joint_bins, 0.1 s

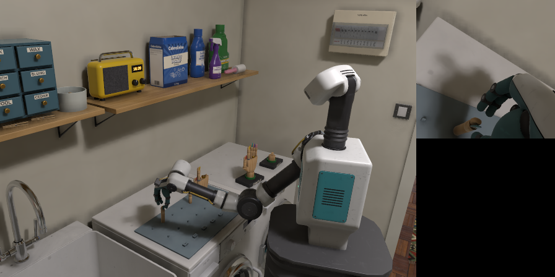R joints 37 -5 70 -24 -75 34, 623 -243 956, 0 0 -100, 85 -53 -1, 29, tips 15 25 124, 24 68 126, 6 69 125, -10 40 66, -22 39 59. Torso joints 430. Base. Camera 141 981 1761, 21 -91 -35, -97 -24 3

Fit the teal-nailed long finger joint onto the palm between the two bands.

126 128 122 127 135 131 78 128 128 128 128 128 128 128 128 128 128 128 128 128 128 128 128 128 128 128
